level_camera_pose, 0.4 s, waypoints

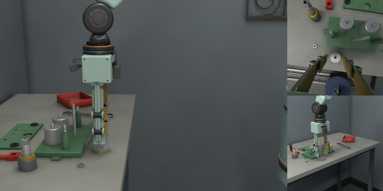R -129 378 1032, 0 100 0, 2 0 100, 72. Base. Camera 440, 0 25 97, 100 0 0
R468594508500600500502500600072 B500500500

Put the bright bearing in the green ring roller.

R468603508500600500502500600072
